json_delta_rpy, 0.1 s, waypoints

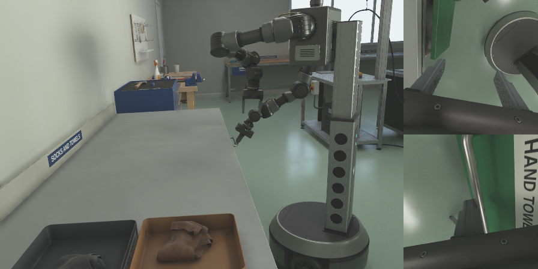R 516 4 675, 47 30 -83, 70 44 56, 0. L 352 144 921, 7 4 -100, -84 -53 -8, 80. Base. Camera -370 1859 1321, 50 -82 -27, -86 -51 -5

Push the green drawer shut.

{"right": {"position": {"x": 5.5, "y": 3.5, "z": 4.8}, "rotation": {"roll": 0.0, "pitch": -0.2, "yaw": -0.2}, "grip": 0.01}, "left": {"position": {"x": -0.8, "y": -0.4, "z": -0.3}}}
